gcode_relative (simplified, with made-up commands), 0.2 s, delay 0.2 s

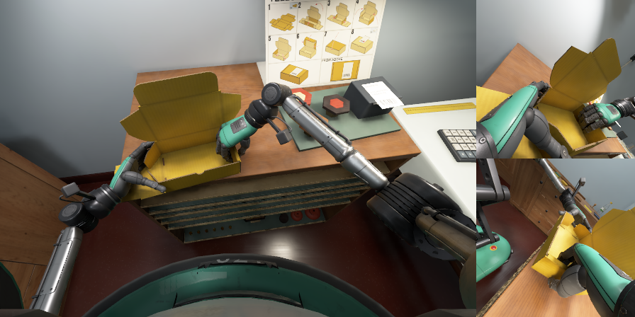R 424 13 850, -1 4 -100, -28 96 4, 9, tips 15 33 124, 21 57 125, 4 58 124, -12 57 122, -28 73 109. L 383 205 877, 26 -96 -13, -96 -26 -1, 96, tips 15 30 112, 21 -124 112, 4 -124 113, -12 -123 111, -27 -116 93. Base. Head 0 54. Camera 94 -1 1358, 54 0 -84, 0 -100 0

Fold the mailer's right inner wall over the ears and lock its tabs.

T1 G91 G1 X-1.8 Y8.1 Z33.0 A-1.4 B-0.2 C-1.0 S25.7
T1 M100 (thumb) -0.1 -7.4 1.0
T1 M100 (index) 0.0 6.7 1.1
T1 M100 (middle) 0.0 5.3 1.0
T1 M100 (ring) 0.0 7.7 0.1
T1 M100 (little) -0.1 3.5 0.0
